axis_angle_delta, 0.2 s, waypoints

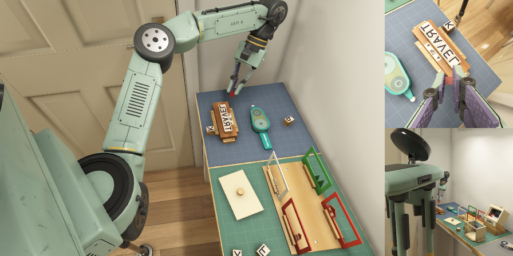R 725 140 99, -50 -2 -87, -29 95 14, 11. Camera 281 -219 635, 34 49 -80, 77 -64 -6

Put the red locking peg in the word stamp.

position: -1.7 1.2 -0.3; rotation: 0.03 0.02 1.00 20.3; gripper: 0.0
